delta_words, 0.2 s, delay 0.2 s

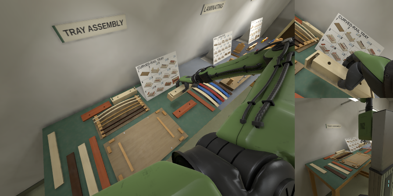R 251 534 511, -2 100 2, -58 -3 81, 35, tips 15 22 124, 24 72 125, 6 72 125, -10 38 59. Base. Head -23 52. Camera 691, 0 78 62, 100 0 0

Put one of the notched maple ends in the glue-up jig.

R up 7 near 1 tipright 1 close 15t502528492i499485497m499485495r500500500
